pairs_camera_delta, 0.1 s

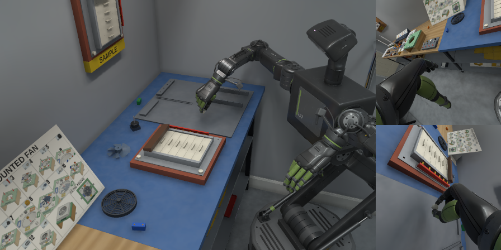R 73 -72 1630, -21 69 69, -68 41 -61, 6, tips 15 32 124, 16 60 125, 6 45 62, -10 43 56, -22 42 51. L 351 164 1061, 3 83 56, 95 -21 25, 96, tips 15 12 123, 21 -106 124, 4 -106 125, -13 -107 122, -28 -104 102. Base. Camera 1744, -3 -83 -56

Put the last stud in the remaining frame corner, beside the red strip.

R: position x=+19 y=+26 z=-42 rotation rx=-0.2 ry=-6.7 rz=-4.5 grip=-6 thumb thumb_x=+1 thumb_y=+10 thumb_z=-3 index index_x=+2 index_y=-11 index_z=-3 middle middle_x=+0 middle_y=-1 middle_z=+1 ring ring_x=+0 ring_y=-1 ring_z=+0 little little_x=+1 little_y=-1 little_z=+0 | L: position x=+0 y=+0 z=+0 | base forward=+0 left=+0 turn_left=+0.0
